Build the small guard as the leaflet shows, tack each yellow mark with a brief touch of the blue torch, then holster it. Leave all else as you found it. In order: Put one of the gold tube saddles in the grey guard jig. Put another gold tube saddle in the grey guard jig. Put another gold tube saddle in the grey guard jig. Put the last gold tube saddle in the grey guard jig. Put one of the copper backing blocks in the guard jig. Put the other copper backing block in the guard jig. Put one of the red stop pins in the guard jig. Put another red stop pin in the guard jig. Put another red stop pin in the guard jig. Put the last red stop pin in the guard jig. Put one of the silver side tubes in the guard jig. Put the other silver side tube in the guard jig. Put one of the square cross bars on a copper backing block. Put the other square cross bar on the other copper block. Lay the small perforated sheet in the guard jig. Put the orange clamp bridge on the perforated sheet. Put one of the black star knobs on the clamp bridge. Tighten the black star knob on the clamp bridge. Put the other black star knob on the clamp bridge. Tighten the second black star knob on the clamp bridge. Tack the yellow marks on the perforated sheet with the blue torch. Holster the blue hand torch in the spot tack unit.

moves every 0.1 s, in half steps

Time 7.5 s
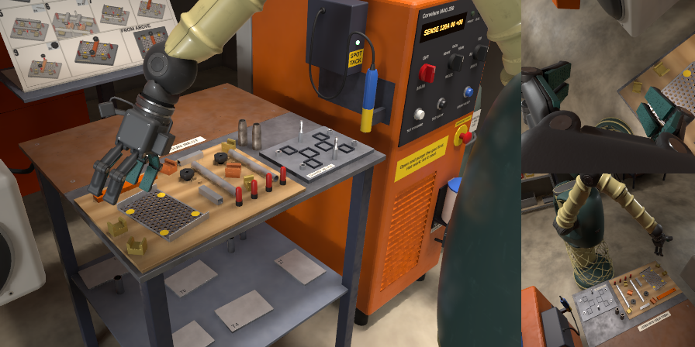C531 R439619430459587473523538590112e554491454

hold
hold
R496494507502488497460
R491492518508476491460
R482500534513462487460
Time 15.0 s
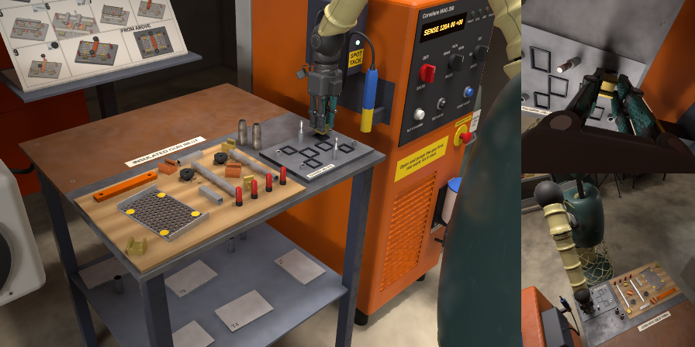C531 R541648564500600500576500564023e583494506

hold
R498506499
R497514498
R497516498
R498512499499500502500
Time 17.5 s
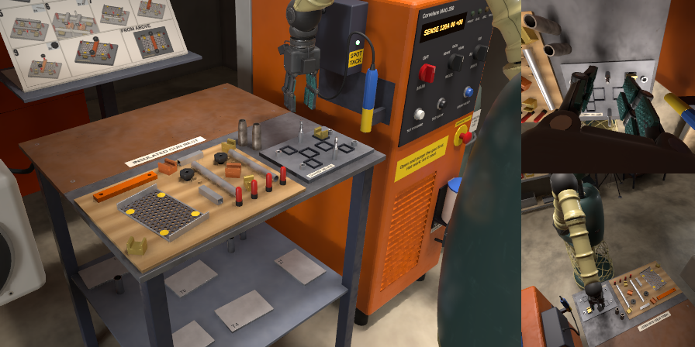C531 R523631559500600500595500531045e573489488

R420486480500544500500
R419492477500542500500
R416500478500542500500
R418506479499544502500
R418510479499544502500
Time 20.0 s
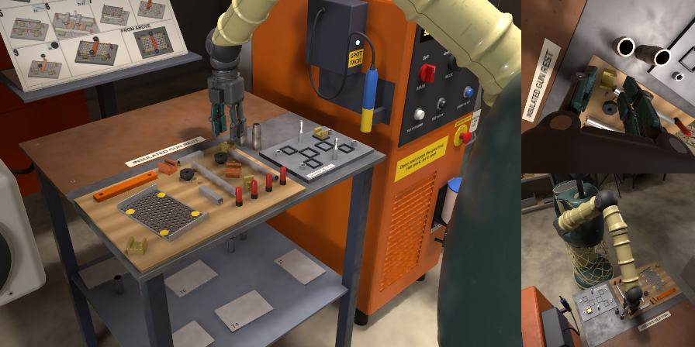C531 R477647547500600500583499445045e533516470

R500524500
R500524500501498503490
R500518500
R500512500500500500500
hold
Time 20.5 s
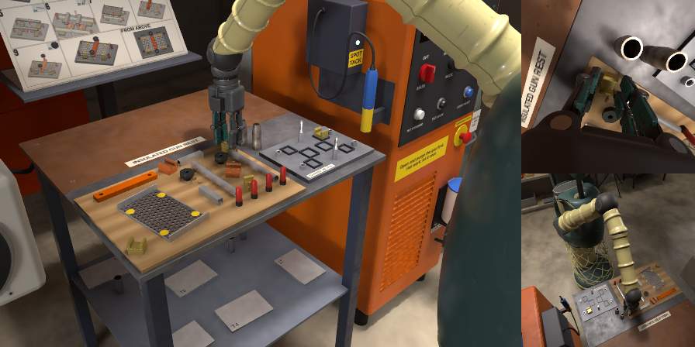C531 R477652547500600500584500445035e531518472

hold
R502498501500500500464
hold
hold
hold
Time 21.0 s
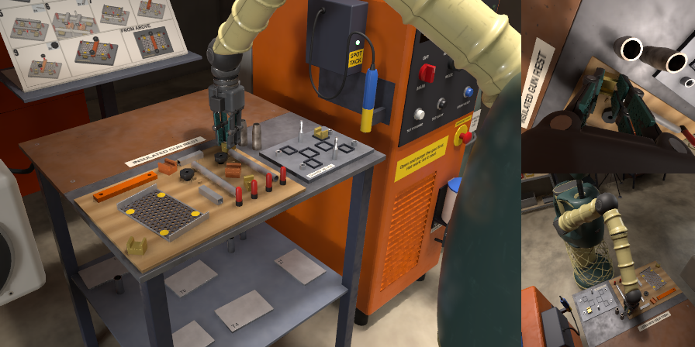C531 R477652547500600500584500445023e531518472

hold
hold
R501476498
R504450498500498500500
R518426498500490500500
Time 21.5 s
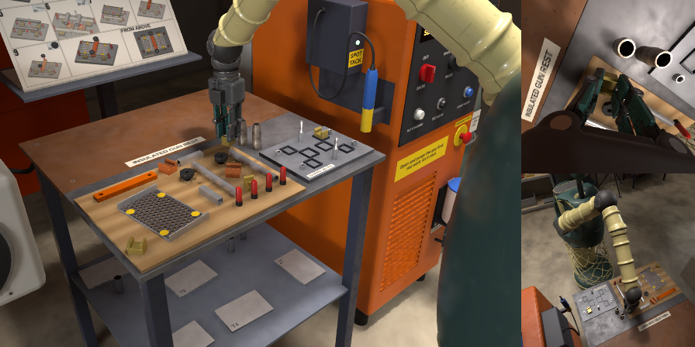C531 R478645547500600500585500447023e533515471

R534414499500480500500
R553420499500472500500
R569436498500466500500
R579456497500462500500
R585470499499462497500
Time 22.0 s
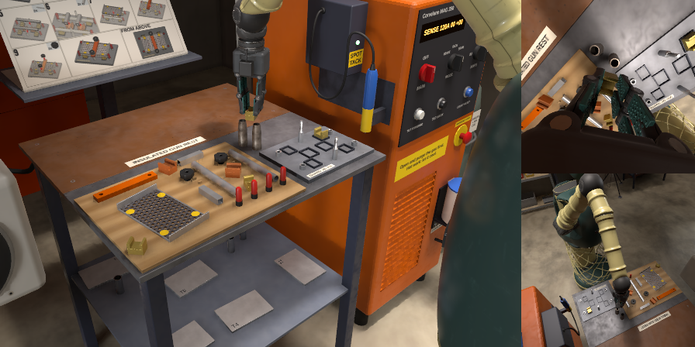C531 R495628547499600500597501475023e550498470

R588482498499462497500
R590492498500460500500e567460518
R590500498500460500500e567464523
R590504498501462498500e568468528
R589510499499462497500e567472533
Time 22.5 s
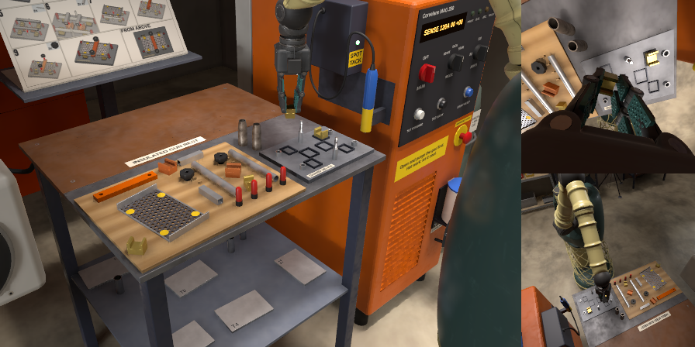C531 R520627547499600500599501512023e570486476

R590518498498462499500
R590524498500462500500
R588526498501464498500
R583530498501464498500
R577538496501462498500
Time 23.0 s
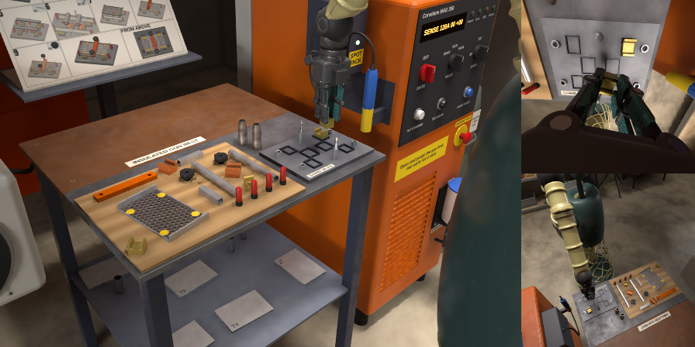C531 R545635546499600500588501547023e588482487

R569544498500464500500
R558546500500468500500
R539542499501478498500
R518532498501490498500
R506516499500496500500
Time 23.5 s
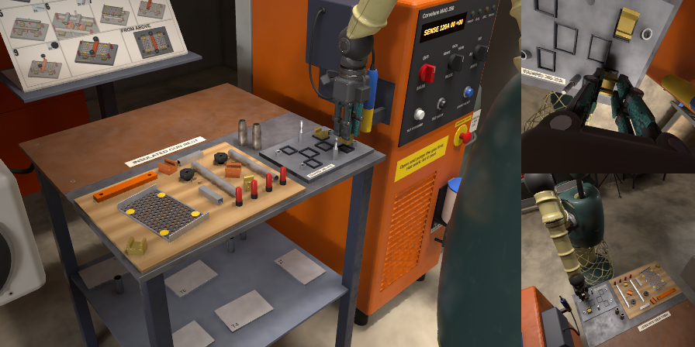C531 R556646546499600500577501564023e595485498

hold
hold
hold
hold
hold
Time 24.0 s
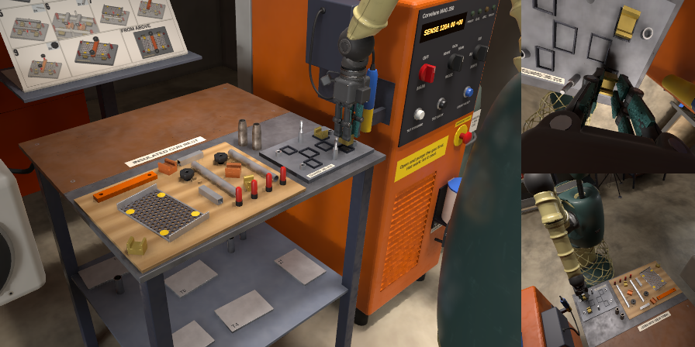C531 R556646546499600500576501565023e596485499

R498498499
hold
hold
hold
hold
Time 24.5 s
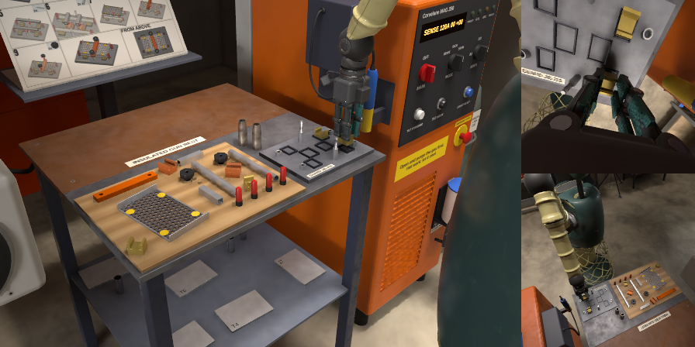C531 R556646546499600500576501565023e596485499

R500510500
R501520498
R498520499
R498512499
R501510498
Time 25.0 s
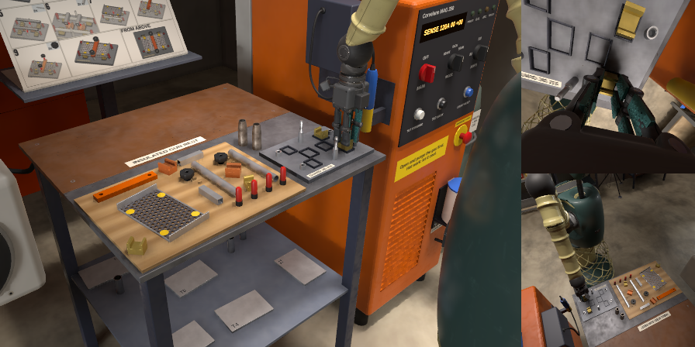C531 R556650546499600500576501565023e593487501

R501512498
R498510499
hold
hold
R498502499500500500514
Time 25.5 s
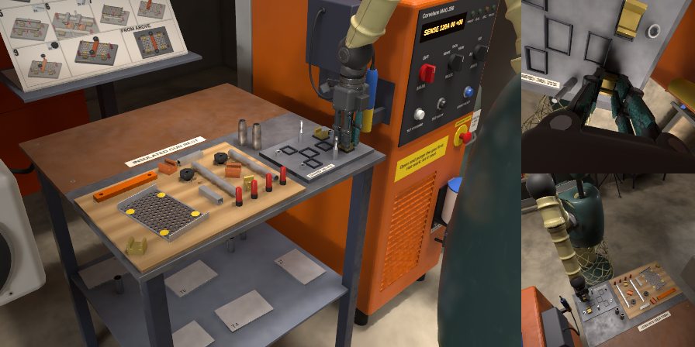C531 R556651546500600500576500564023e592488502

R498500499500500500510
hold
hold
hold
hold
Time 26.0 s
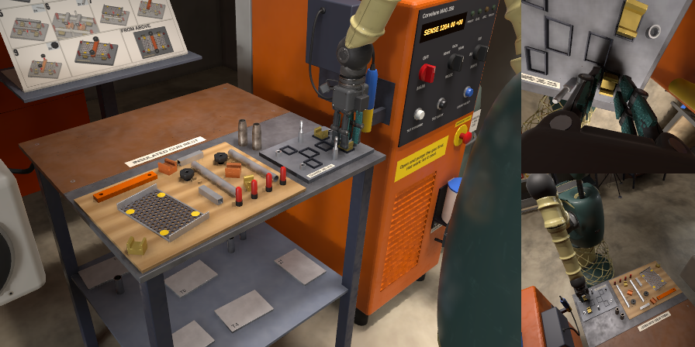C531 R556652546500600500576500564033e592488502

R500498500
hold
hold
hold
R498474499
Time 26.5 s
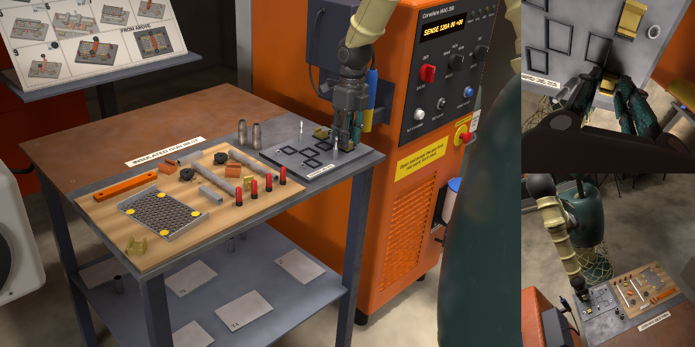C531 R556651546500600499576500564033e592488502

R496446495500500500512
R480426479500494500500
R459418461500490500500
R437430446500486500500
R426450434500484500500
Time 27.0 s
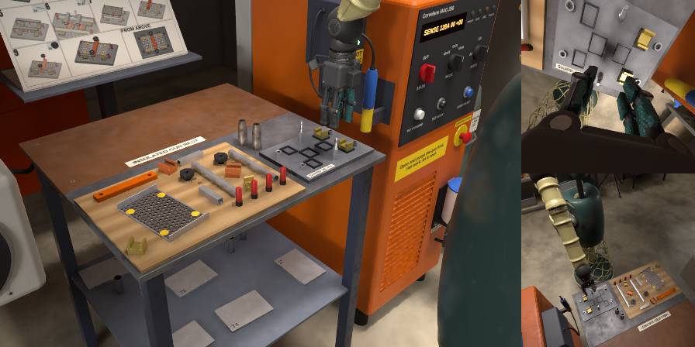C531 R545632537499600500571500571045e597479487

R420468430498486499500
R416478427498486499500
R416486425500484500500
R414492423499484502500
R414496423499486502500
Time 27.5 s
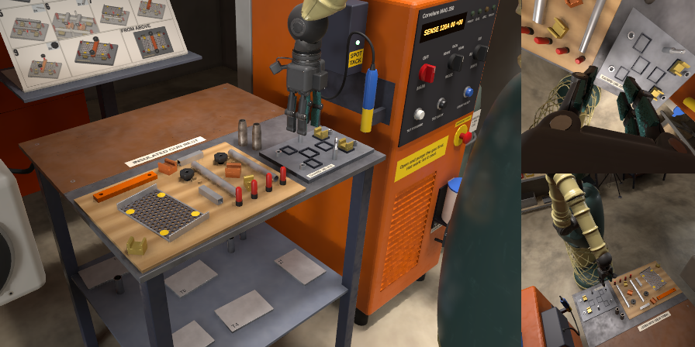C531 R522627516500600500560500580045e587477473

R413500425499486502500
R412504422499486502500
R412508422499486502500
R414510423497486501500
R416512425497486501500
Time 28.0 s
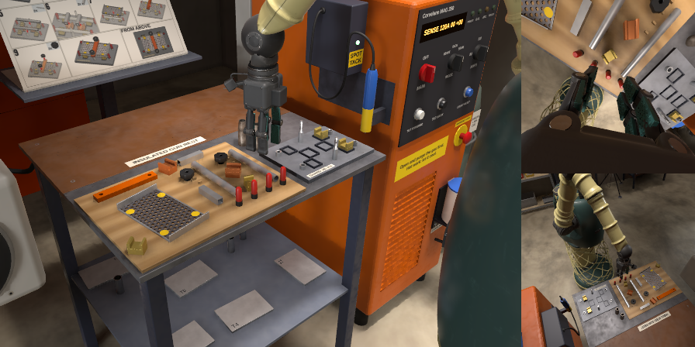C531 R498628495501600500549500587045e573481463

R416512425499486502500
R412514422499486502500
R414516423499486502500
R415520426499486502500
R415520426499486502500
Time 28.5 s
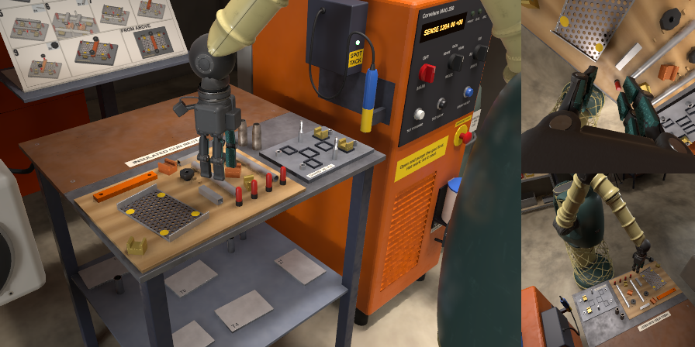C531 R475633474501600500537500593045e558488454

R416522425499486502500e449538490
R416524425499486502500e450540503
R416526427499486502500e447544511
R416526427499484502500e446548512
R418528428499484502500e446554519
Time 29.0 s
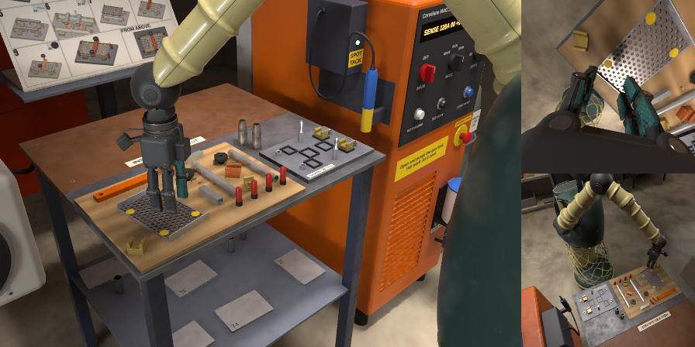C531 R452639454501600500523500597045e543500453

R425532433499486502500e447558529
R433534441499486502500e450556524
R450530460501490503500e460544509
R472524474501494503500e474532509
R487512487499496502500
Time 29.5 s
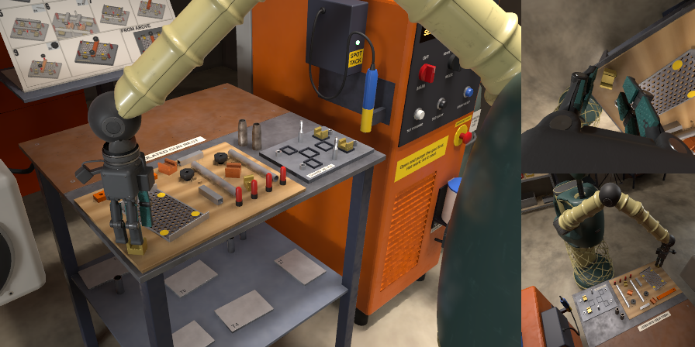C531 R438647441501600500513500599045e531514457

R497504498
hold
hold
hold
hold
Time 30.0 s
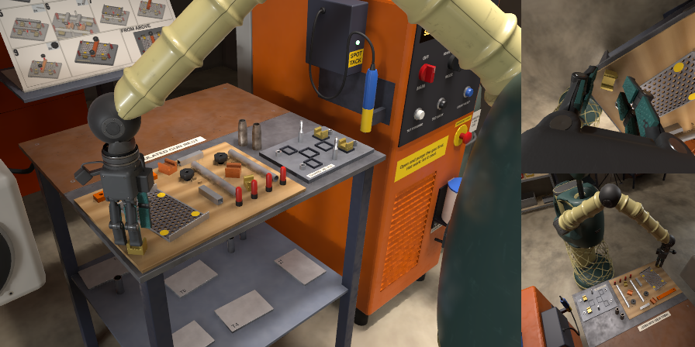C531 R438647442500600500513500599045e531514457

R501500503
R502500501
hold
hold
R500510500
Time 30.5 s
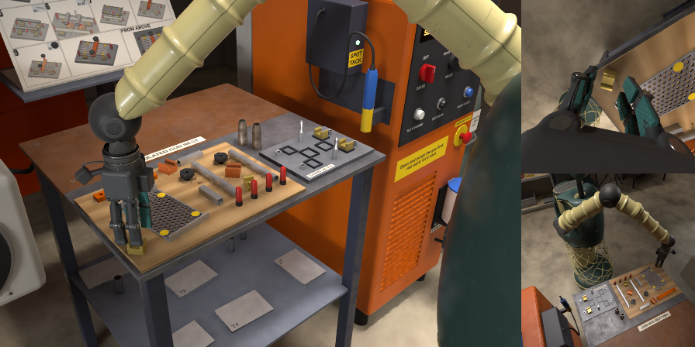C531 R438648442500600500513500599045e531514458

R502520501500498500500
R502526501
R500524500500498500490
R500518500
R500510500
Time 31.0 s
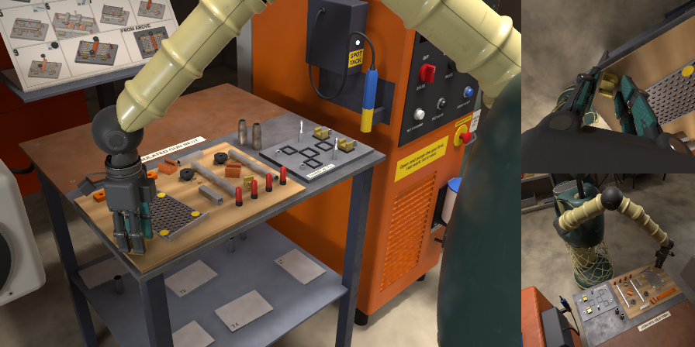C531 R438654442500600500511500599035e528517458

R500504500
hold
R500500500500500500464
hold
hold
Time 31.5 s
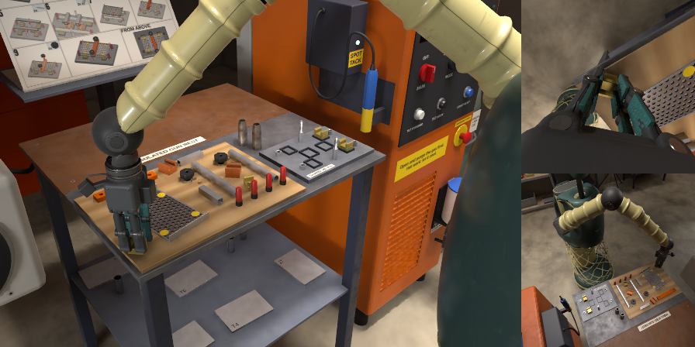C531 R438654442500600500511500599023e528518458

hold
hold
hold
R506478506500502500500
R515458517500504500500
